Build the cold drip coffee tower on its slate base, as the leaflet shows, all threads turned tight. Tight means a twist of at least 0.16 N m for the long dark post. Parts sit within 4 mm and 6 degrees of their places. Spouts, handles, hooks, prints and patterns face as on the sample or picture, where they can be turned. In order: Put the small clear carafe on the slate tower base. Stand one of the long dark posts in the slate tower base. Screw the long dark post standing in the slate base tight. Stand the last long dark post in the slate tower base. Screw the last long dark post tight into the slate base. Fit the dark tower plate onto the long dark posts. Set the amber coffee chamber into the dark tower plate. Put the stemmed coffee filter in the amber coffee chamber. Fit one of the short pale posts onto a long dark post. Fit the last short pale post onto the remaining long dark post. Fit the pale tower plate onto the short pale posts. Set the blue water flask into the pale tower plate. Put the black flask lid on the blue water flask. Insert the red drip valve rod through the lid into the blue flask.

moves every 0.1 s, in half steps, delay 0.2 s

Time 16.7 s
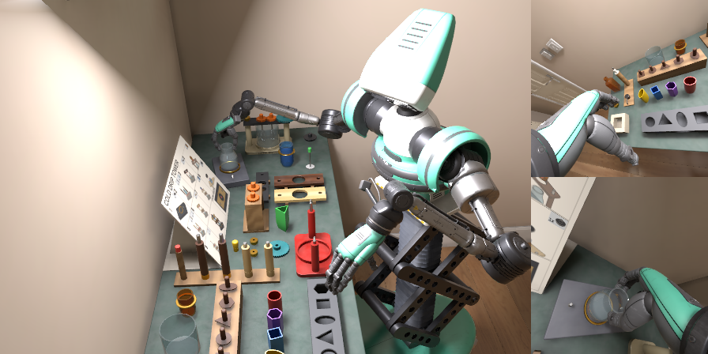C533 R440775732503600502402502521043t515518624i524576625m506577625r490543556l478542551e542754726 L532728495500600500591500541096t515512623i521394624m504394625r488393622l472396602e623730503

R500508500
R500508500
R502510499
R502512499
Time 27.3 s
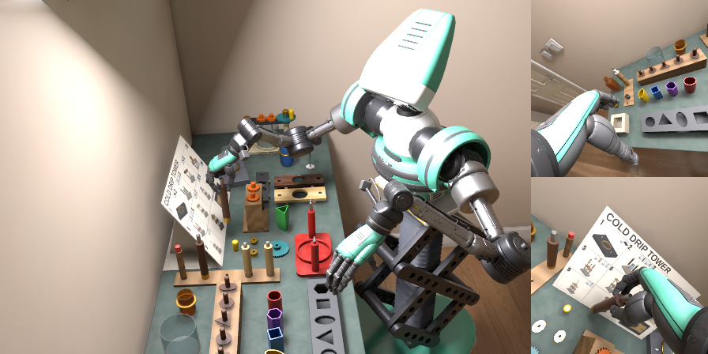C533 R445754633500600500400500500017t515530624i524561625m506563625r490543556l478542551e509751692 L532728495500600500591500541096t515512623i521394624m504394625r488393622l472396602e623730503

R497498607502516499500
R497498607500514500500
R497500607500512500500
R497500607502512499500
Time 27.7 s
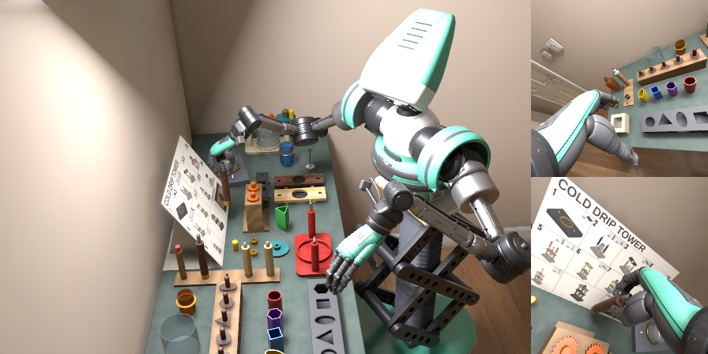C533 R444753656500600500401500512017t515530624i524561625m506563625r490543556l478542551e515749708 L532728495500600500591500541096t515512623i521394624m504394625r488393622l472396602e623730503

R495502608502512499500
R495502608502510499500
R497502607500508500500
R497504606500508500500
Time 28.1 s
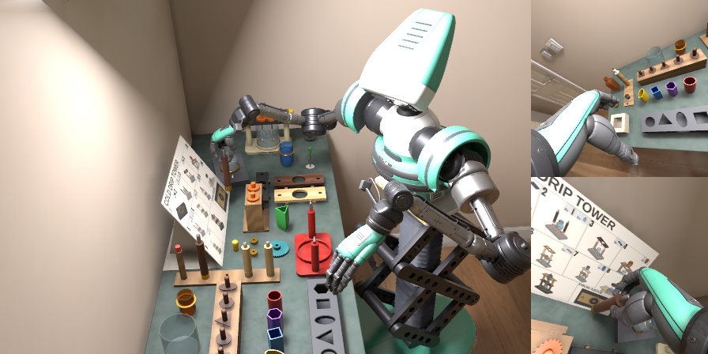C533 R443754680500600500402500520017t515530624i524561625m506563625r490543556l478542551e525747720 L532728495500600500591500541096t515512623i521394624m504394625r488393622l472396602e623730503

R497504606502508499500
R496502604502508499500
R498502590502506499500
R500502567502506499500
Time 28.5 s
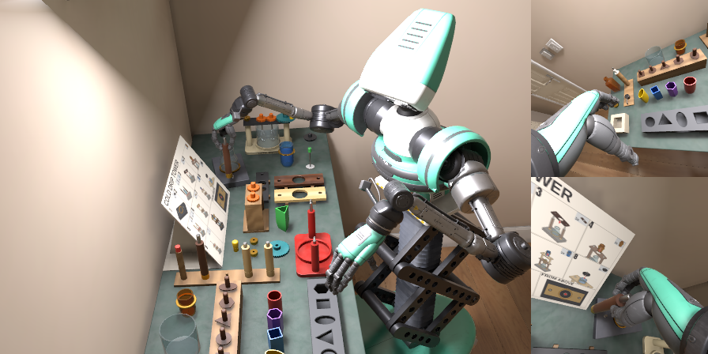C533 R442755706500600500403500526017t515530624i524561625m506563625r490543556l478542551e535748727 L532728495500600500591500541096t515512623i521394624m504394625r488393622l472396602e623730503

R500502540
R499498517
hold
hold
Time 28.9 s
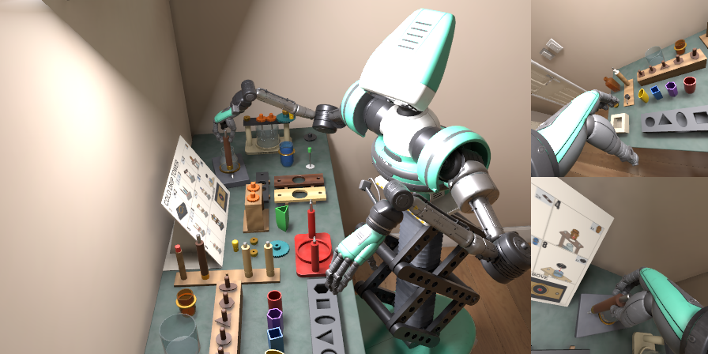C533 R442756716500600500404500529017t515530624i524561625m506563625r490543556l478542551e537749728 L532728495500600500591500541096t515512623i521394624m504394625r488393622l472396602e623730503

hold
hold
R504508493
R507516488
R509520489
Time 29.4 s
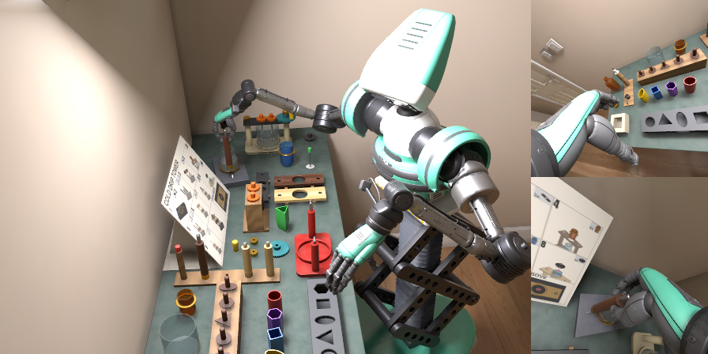C533 R442756715500600501404500529017t515530624i524561625m506563625r490543556l478542551e537749728 L532728495500600500591500541096t515512623i521394624m504394625r488393622l472396602e623730503

R508516491
R505510494
hold
hold
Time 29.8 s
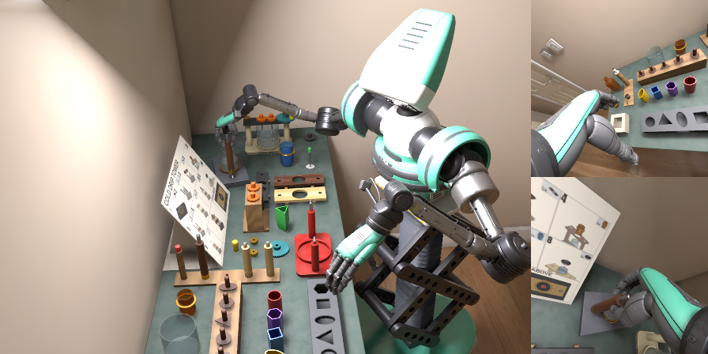C533 R444760713500600501404500529017t515530624i524561625m506563625r490543556l478542551e539751727 L532728495500600500591500541096t515512623i521394624m504394625r488393622l472396602e623730503

hold
R500500500
R500506500
R500510500
R500510500
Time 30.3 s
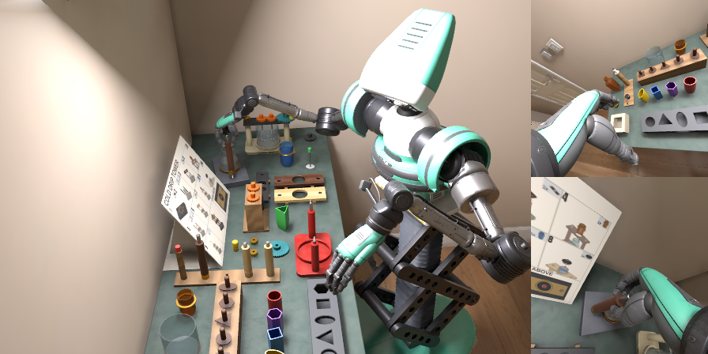C533 R444760713500600501404500529017t515530624i524561625m506563625r490543556l478542551e539751727 L532728495500600500591500541096t515512623i521394624m504394625r488393622l472396602e623730503

R500510500
R500510500
R500498500t502516496i498492498
hold
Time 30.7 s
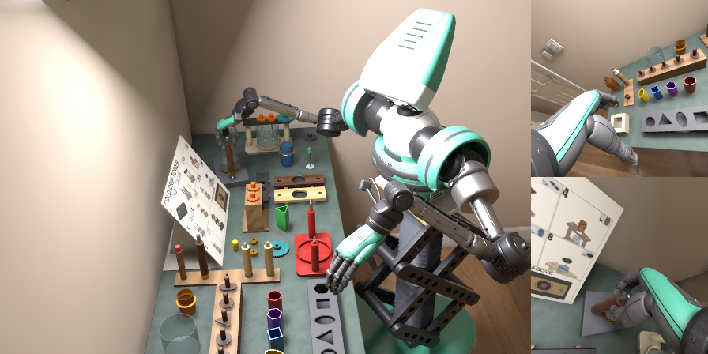C533 R444762713500600501404500529017t515530624i524561625m506563625r490543556l478542551e540752727 L532728495500600500591500541096t515512623i521394624m504394625r488393622l472396602e623730503

hold
hold
hold
hold
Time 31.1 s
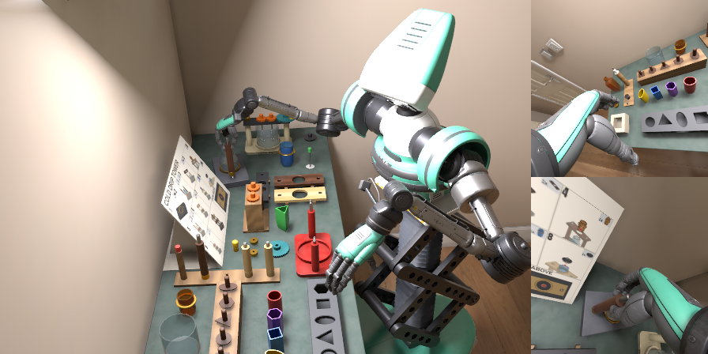C533 R443762713500600501404500529017t515530624i523561625m506563625r490543556l478542551e540752727 L532728495500600500591500541096t515512623i521394624m504394625r488393622l472396602e622730503

R501492502
R501486502
R501486502
R502492501498500501500
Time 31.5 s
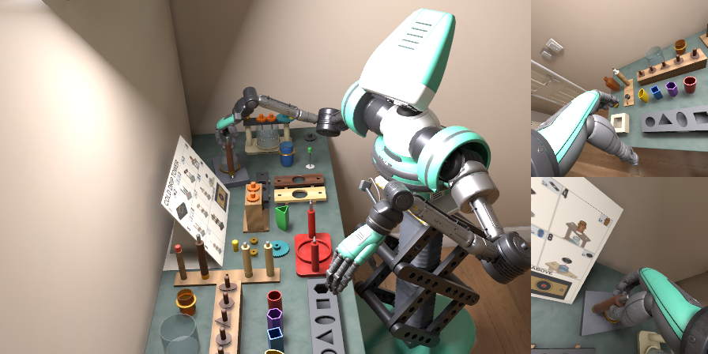C533 R443761713500600501404500529017t515530624i523561625m506563625r490543556l478542551e539752727 L532728495500600500591500541096t515512623i521394624m504394625r488393622l472396602e623730503

hold
R502500499498500501500
R500498500
R500498500
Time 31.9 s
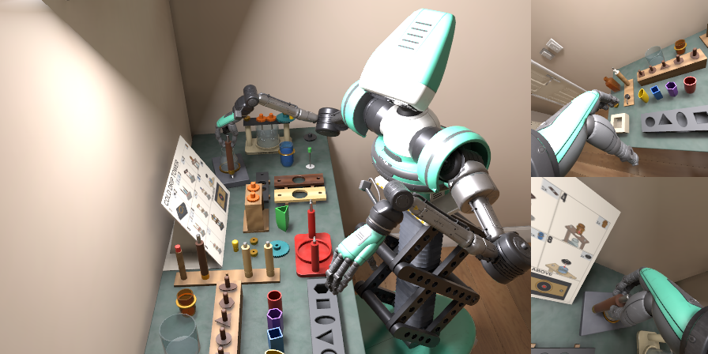C533 R444760713500600500404500529017t515530624i523561625m506563625r490543556l478542551e539752727 L532728495500600500591500541096t515512623i521394624m504394625r488393622l472396602e623730503

hold
R500504500
R500508500
R500510500
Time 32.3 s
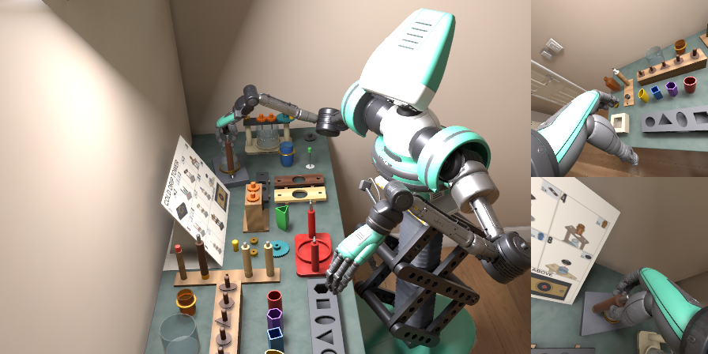C533 R444760713500600499404500529017t515530624i523561625m506563625r490543556l478542551e540752727 L532728495500600500591500541096t515512623i521394624m504394625r488393622l472396602e623730503

R500510500
R500510500
R502512499499500498500t501516495m500491497
R500510500
